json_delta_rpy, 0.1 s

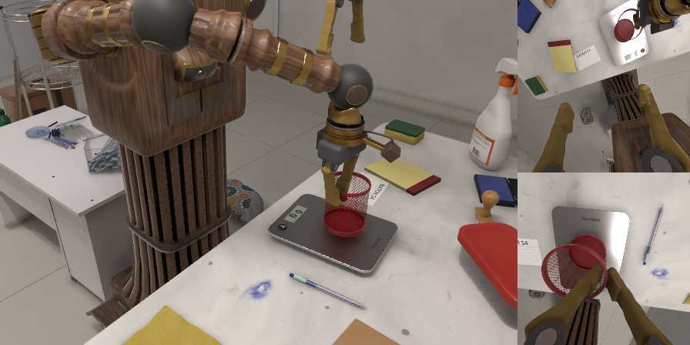R 544 -32 120, -1 0 -100, 0 -100 0, 4. L 426 122 346, 0 0 -100, 0 -100 0, 100. Camera 914 -640 591, -58 63 -52, 73 68 0

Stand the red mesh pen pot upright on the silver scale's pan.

{"right": {"position": {"x": 0.3, "y": 0.2, "z": -6.4}, "grip": 0.00}}
